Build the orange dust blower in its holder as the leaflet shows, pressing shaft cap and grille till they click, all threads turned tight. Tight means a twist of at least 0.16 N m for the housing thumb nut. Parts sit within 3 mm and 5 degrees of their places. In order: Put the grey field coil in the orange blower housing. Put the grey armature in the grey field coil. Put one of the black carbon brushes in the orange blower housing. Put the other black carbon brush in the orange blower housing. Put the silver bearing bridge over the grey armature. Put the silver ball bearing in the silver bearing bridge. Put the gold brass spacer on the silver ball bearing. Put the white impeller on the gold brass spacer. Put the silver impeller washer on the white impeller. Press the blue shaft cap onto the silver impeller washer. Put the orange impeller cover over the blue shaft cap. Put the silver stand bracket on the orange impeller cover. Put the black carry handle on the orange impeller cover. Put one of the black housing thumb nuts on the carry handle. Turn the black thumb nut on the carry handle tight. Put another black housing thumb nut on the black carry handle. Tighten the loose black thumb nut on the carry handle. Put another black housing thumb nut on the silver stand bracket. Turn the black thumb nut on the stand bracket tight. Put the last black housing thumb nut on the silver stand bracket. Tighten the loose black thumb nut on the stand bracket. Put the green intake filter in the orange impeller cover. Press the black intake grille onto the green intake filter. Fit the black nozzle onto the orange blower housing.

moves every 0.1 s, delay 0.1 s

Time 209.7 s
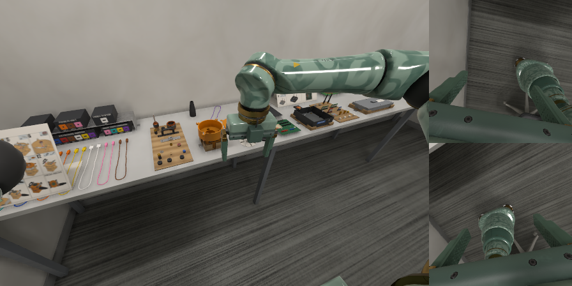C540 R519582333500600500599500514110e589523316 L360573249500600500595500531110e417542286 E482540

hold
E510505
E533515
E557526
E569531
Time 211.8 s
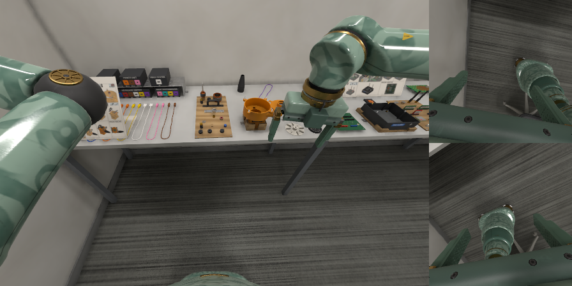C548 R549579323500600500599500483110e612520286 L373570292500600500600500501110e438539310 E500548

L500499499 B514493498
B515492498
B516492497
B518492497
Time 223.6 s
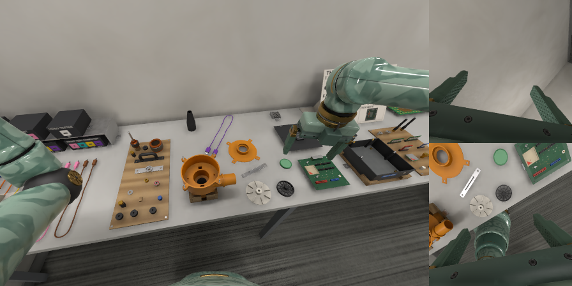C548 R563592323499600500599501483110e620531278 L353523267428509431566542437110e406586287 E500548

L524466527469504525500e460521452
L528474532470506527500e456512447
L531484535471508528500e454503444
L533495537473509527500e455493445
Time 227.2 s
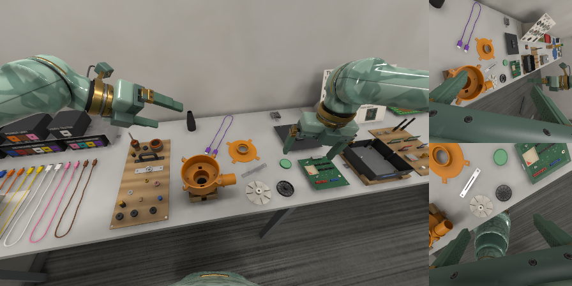C548 R563592323499600500599501483110e620531279 L467568331565568535576440474110e371545273 E500548

L476516489492499519500
L473519488491498519500
L471520487490497519500
L470520486490497517500
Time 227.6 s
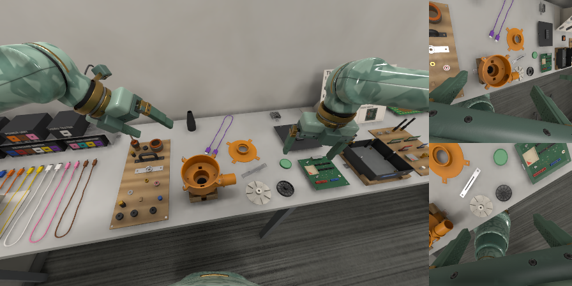C548 R563592323499600500599501483110e620531279 L455576326542587527591461483110e371541274 E500548

L469521485489496516500
L469521484489496515500
L470519484490496514500
L472517484491496513500
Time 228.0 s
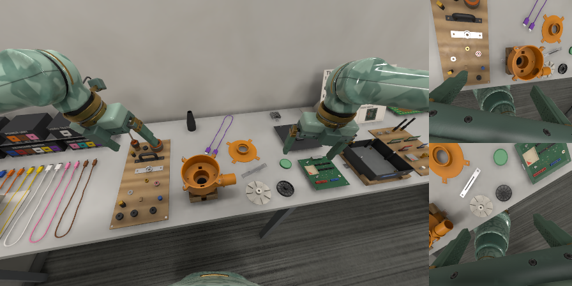C548 R563592323499600500599501483110e620531278 L442585319521597515598480493110e370539272 E500548

L475515485491496511500
L478512486492497509500
L481510488493498508500
L485508490495498506500
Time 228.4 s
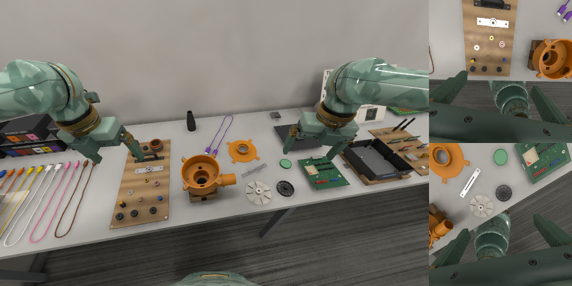C548 R563592323499600500599501483110e620531278 L432590314506600504600494499110e369539270 E500548

L489505492496498505500
L493503494497499504500
L496502497
hold
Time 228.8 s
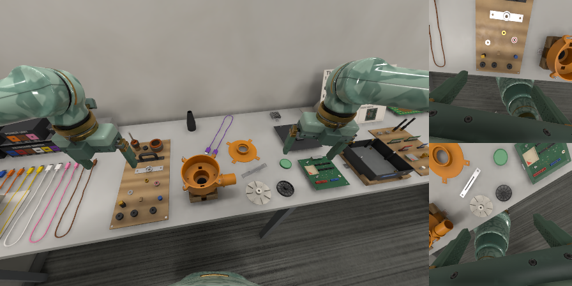C548 R563592323499600500599501483110e620531278 L428592311500600500600500501110e369539270 E500548

hold
L500499500
R500499500
Re500501500 Le499499500
L500499499
Re501506500 L500498499e499505501
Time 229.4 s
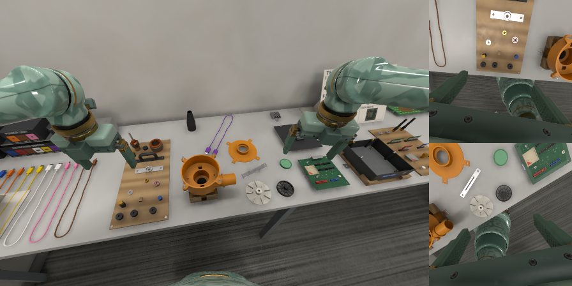C548 R563591323499600500599501483110e620530278 L428591311500600500600500501110e368537269 E500548

R500498500e501508500 Le500507502
Re501509500 Le499510502
Re501508501 L501498500e499509502
R501499499e501510501 Le499510503
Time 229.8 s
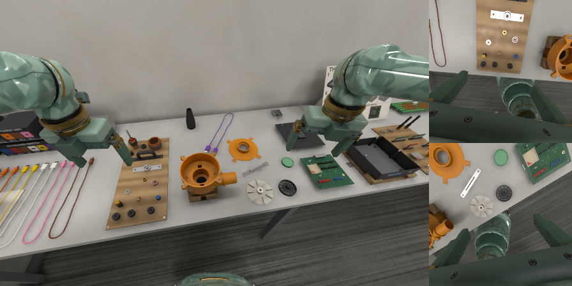C548 R563585321499600501599501483110e621528276 L428585309500600500600500501110e368535268 E500548

Re501511501 Le499511503
Re501513502 Le499513504
R499499500e500512502 Le500513504
Re500512503 Le499512505
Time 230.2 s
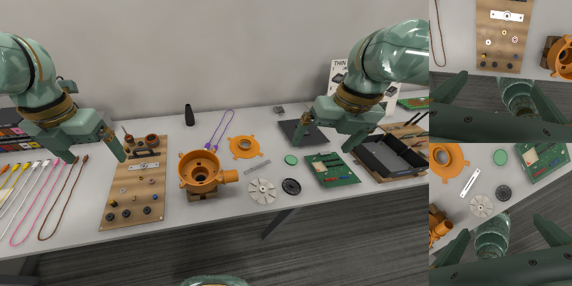C548 R563576318499600501599501483110e621524274 L428576306500600500600500501110e368532266 E500548

Re500512503 L501499499e499512504
Re500510502 Le500510504
R500500500e500510502 Le500509504
R500501500e500509502 Le500509503
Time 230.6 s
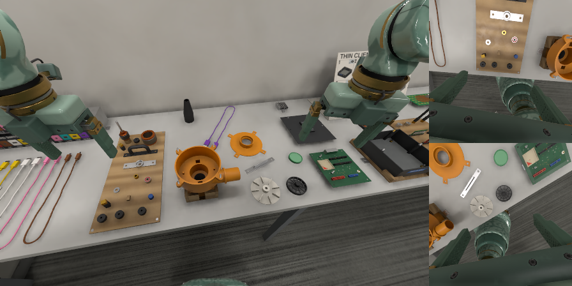C548 R563567314499600501599501483110e621520271 L428567302500600500600500501110e368527264 E500548

Re500507502 L500500500500500499500e500508502
Re500505501 Le500506502
R500501499 L500501499
hold
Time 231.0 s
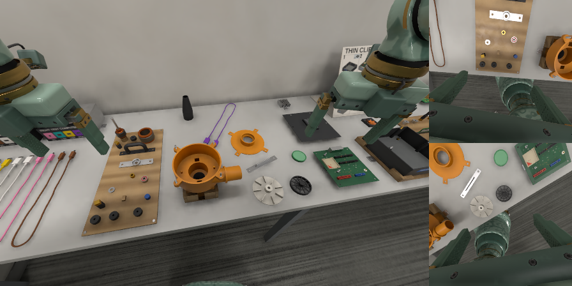C548 R563562312499600501599501483110e621517269 L428562300501600500600499501110e368525263 E500548

hold
R500500499
hold
hold
